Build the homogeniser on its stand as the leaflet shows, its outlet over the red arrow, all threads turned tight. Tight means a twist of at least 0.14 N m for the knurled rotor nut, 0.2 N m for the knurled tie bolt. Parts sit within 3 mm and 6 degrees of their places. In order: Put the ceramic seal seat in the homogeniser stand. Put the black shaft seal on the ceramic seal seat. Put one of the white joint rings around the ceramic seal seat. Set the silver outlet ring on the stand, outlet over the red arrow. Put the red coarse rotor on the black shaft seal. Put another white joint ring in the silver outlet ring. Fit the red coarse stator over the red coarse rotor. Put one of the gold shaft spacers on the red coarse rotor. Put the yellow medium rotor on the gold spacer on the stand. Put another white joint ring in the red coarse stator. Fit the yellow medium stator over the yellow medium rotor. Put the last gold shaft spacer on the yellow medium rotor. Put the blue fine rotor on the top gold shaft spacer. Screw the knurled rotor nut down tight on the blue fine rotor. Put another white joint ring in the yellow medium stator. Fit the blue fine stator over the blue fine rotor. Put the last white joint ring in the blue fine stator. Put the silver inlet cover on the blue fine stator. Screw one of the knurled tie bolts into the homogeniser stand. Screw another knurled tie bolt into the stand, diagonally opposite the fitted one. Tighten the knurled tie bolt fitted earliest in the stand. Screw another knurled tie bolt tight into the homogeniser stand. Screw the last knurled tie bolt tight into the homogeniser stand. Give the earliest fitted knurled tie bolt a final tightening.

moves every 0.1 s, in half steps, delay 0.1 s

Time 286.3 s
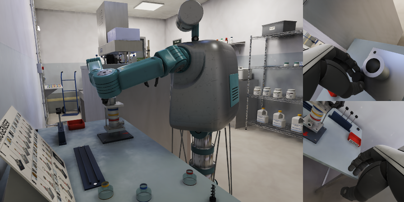C510 R499531599499600500402499481038t514520624i524573625m507573625e583490645 L433544524500600499513499401022t516471623i524435625m507434625e459512437

L501498502502404501500t499503501
L498500501502482501500t500496499i499501499m500503499
L498500499500564500500t501485496i498505498m499507498
L497500497499604498500t502476492i498510497m499512496e495500512
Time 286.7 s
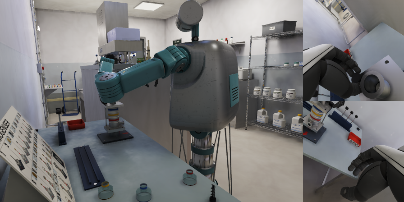C510 R499531599499600500402499481038t514520624i524573625m507573625e583490645 L434543524500600499539499408019t516470623i524437625m506435624e461516435

L498498499502614499500t502478492i498512496m499511496
L498498501502618499500t501479493i498513496m500511496
L499498502500622500500t500481493i498512496m500510496
L499498502500626500500t500491498i499505499m500504499
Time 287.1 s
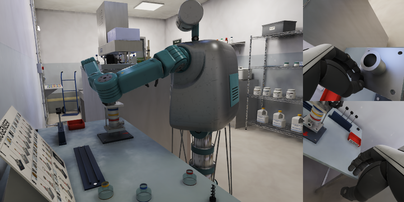C510 R499531599500600500402500481038t514520624i524573625m507573625e583490644 L434543523500600499459499409017t517469623i523437625m506436624e456517446

L499498502500626500500t500500499i500499500m500499500e463470604
L499498502499592498500t500501500i500499500
L501498502499542498500e487478535
hold
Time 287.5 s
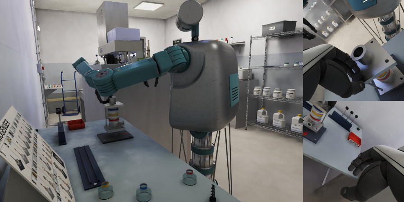C510 R499531599500600500402500482038t514520624i524573625m507573625e583490644 L433543524500600500414500450020t517471623i524435625m506435624e452514461

hold
Lt499498499
hold
Li500499500m500499500
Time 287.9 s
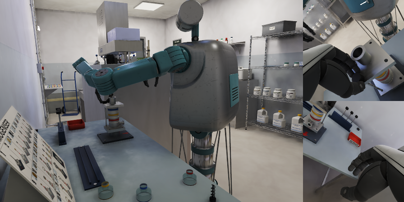C510 R499531599500600500402500481038t514520624i524573625m507573625e583490644 L433543524500600500413500451021t517471623i524435625m506435624e451512461

Lt499504500i500494500m500495500
Lt499506500m500494500e499492496
Lt498508501i500495500m500495501
Lt499504501i500497500
hold
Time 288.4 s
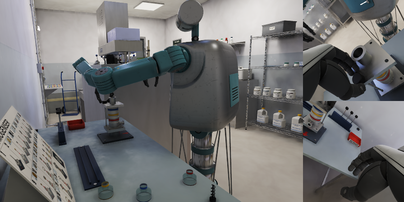C510 R499531599499600500402499481038t514520624i524573625m507573625e583490645 L434543524500600500413500451033t515478624i524429625m506429625e451511461

L500498500e499492496
L500480500m500499500e496484499
L500454500t500501500i500499500e494476502
L498440501500498500500t500504500i500497500m500496500e492466502
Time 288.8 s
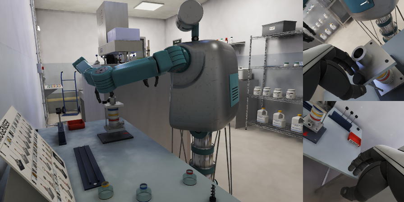C510 R499531599500600500402500481038t514520624i524573625m507573625e583490644 L433540524500600500413500451035t515478624i524428625m506428625e450508461

L493438498500492500500e493458496
L480450497500478500500
L465468495500464500500t500501500i500499500
L450484493500448500500
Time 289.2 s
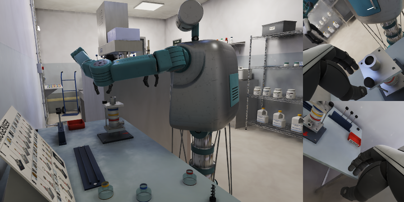C510 R499531599499600500402499481038t514520624i524573625m507573625e583490644 L432530524500600500417500444041t515482624i524425625m506425625e449503460

L440492492500436500500
L435498490500430500500
L433504490501428502500
L433508490501428502500
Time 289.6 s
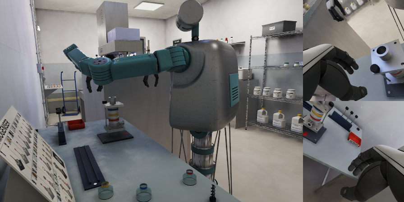C510 R499531599500600500402499481038t514520624i524573625m507573625e583490644 L420527522501600499448500415042t515482624i524425625m506425625e450501455

L433510490501428502500
L433514490501428502500
L433516492501428502500
L431520491501428502500
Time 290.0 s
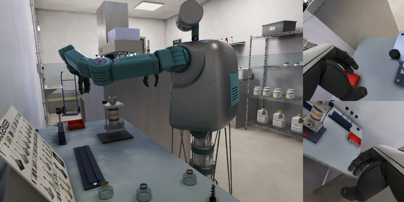C510 R499531599499600500402499481038t514520624i524573625m507573625e583490644 L404530520500600499504499400042t515482624i524425625m506425625e451502449

L431522491501428502500
L433524490501428502500
L433526492501426502500
L433532492501428502500
